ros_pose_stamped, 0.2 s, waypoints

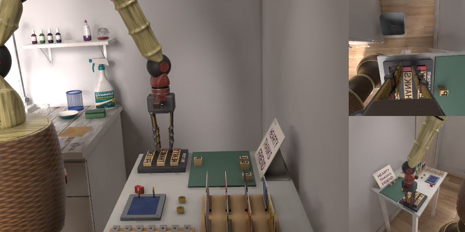R 552 108 49, 0 0 -100, 92 -39 0, 30. Base. Camera 178 -1300 550, 27 92 -27, 95 -30 -6
pose: {position: {x: 0.5515, y: 0.1081, z: 0.0490}, orientation: {x: 0.834, y: 0.552, z: -0.001, w: 0.002}}
gripper: {position: 0.0304}
base: {forward: 0.0000, left: 0.0000, turn_left: 0.000}

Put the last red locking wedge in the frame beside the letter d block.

pose: {position: {x: 0.5524, y: 0.1081, z: 0.0486}, orientation: {x: 0.834, y: 0.552, z: -0.002, w: 0.001}}
gripper: {position: 0.0403}
base: {forward: 0.0001, left: 0.0001, turn_left: 0.000}
